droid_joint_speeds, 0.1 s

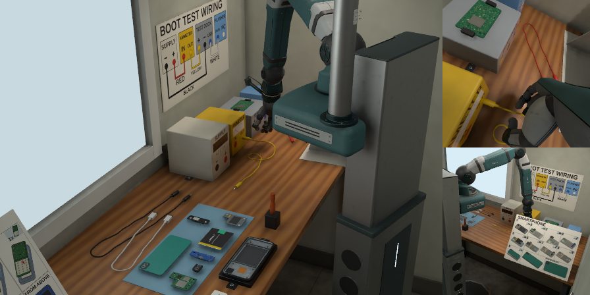R joints 23 58 110 4 68, 493 -142 895, 12 56 -82, 7 -83 -55, 11, tips 18 28 107, 18 66 108, 6 43 74. Torso joints 835. Base. Camera -764 1199 1755, 66 -61 -45, -69 -72 -4

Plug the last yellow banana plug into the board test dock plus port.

[-0.21, -0.16, 0.50, -0.63, -0.69, 0.88, 0.000, 0.000, 0.000, 0.000, 0.000, 0.000, 0.000, 0.000, 0.000, 0.000, 0.000, 0.000, 0.00]
